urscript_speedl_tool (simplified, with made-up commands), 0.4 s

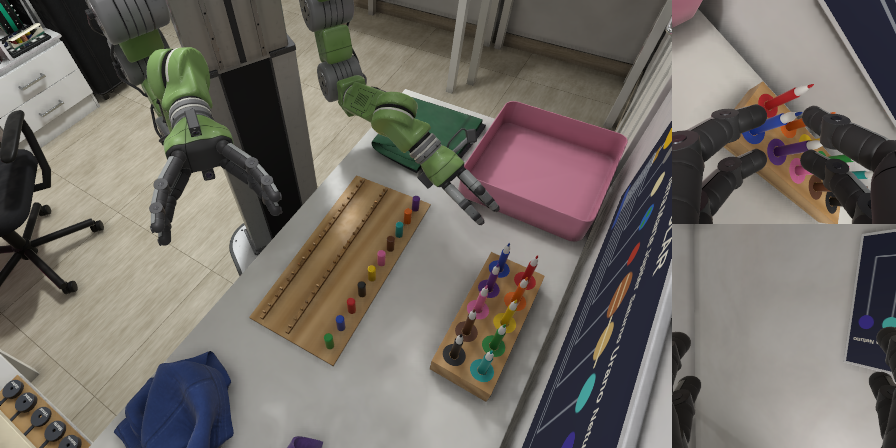R -186 449 363, 33 21 -92, 93 10 35, 126, tips 18 -74 147, 18 74 147, -18 74 147, -18 -74 147. L 234 705 549, 65 51 -56, -8 -68 -73, 24, tips 18 20 147, 18 -20 147, -18 -21 146, -18 21 147. Base. Camera 1634, -6 80 60, 100 7 0

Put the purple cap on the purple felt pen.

right: speedl(in_tool([0.000, 0.000, 0.000, 0.00, 0.00, 0.00]), a=5)
right: rq_move(0)
right: set_thumb([0.000, 0.000, 0.000])
right: set_index([0.000, 0.000, 0.000])
right: set_middle([0.000, 0.000, 0.000])
right: set_ring([0.000, 0.000, 0.000])
left: speedl(in_tool([-0.006, -0.062, -0.106, 0.47, -0.33, -1.24]), a=5)
left: rq_move(205)
left: set_thumb([0.000, 0.000, 0.000])
left: set_index([0.000, 0.000, 0.000])
left: set_middle([0.000, 0.000, 0.000])
left: set_ring([0.000, 0.000, 0.000])
set_base([0.000, 0.000, 0.000])
